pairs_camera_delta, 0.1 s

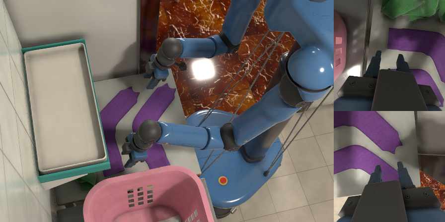R -70 -118 1779, -39 48 79, -24 -88 41, 40. L -143 173 1630, -39 48 79, -24 -88 42, 40. Base. Camera 2514, 6 -44 -90

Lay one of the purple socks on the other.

R: position x=-3 y=+2 z=+3 rotation rx=-0.2 ry=+1.3 rz=+1.0 | L: position x=-1 y=+2 z=+3 | base forward=+0 left=+0 turn_left=+0.0
